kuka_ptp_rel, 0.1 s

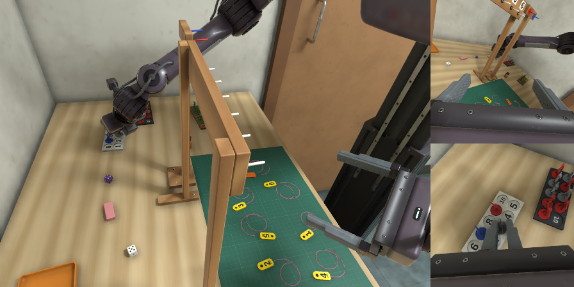R joints 23 36 -35 54 -9 -68 -71, 512 -519 33, 7 -64 -76, -98 -18 6, 14. L joints -17 59 -30 117 -20 26 -132, 337 65 238, 30 -94 -16, -85 -34 40, 110. Torso joints 873. Base. Camera 650 179 540, -46 -62 -64, -83 55 6

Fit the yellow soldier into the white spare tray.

R: PTP_REL {A1 -1.04, A2 0.86, A3 1.37, A4 2.54, A5 -0.93, A6 -1.37, A7 0.18}
